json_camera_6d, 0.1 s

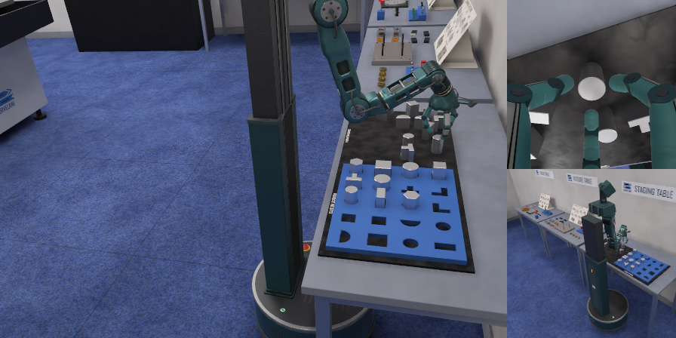R 663 -135 1648, 9 85 51, -88 31 -35, 48, tips 0 -32 153, 28 16 153, -28 16 152. Base. Camera 1708, -10 -85 -51
{"arm": {"position": [0.663, -0.135, 1.648], "rotation": [0.463, 0.419, -0.781, -0.881, 0.312, -0.355], "gripper": 0.048, "thumb": [0.000, -0.032, 0.153], "index": [0.028, 0.016, 0.153], "middle": [-0.028, 0.016, 0.152]}, "base": [0.000, 0.000, 0.000]}

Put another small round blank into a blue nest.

{"arm": {"position": [0.662, -0.125, 1.654], "rotation": [0.462, 0.419, -0.781, -0.881, 0.313, -0.354], "gripper": 0.048, "thumb": [0.000, -0.032, 0.153], "index": [0.028, 0.017, 0.153], "middle": [-0.028, 0.017, 0.153]}, "base": [0.000, 0.000, 0.000]}
